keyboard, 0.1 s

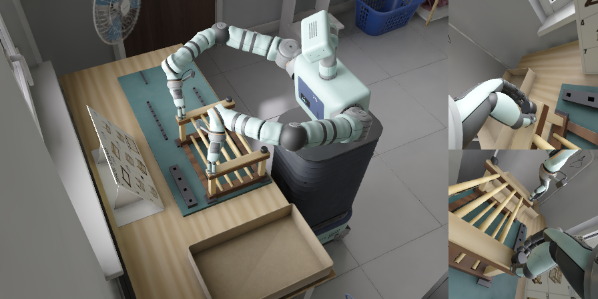R -157 1288 1274, 0 100 0, 18 0 -98, 23, tips 13 20 105, 18 56 106, 3 57 106. L -25 1287 995, 0 100 0, 9 0 100, 24, tips 13 -21 104, 17 -58 105, 4 -57 105. Base. Camera 1489, 1 76 64, 100 -1 0

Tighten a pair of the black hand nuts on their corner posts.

R> e10 x17 thumb 1 7 -2 index 0 -4 -1 middle 0 -2 0 L> e10 x18 thumb 1 -5 -2 index 0 3 -1 middle 0 2 0
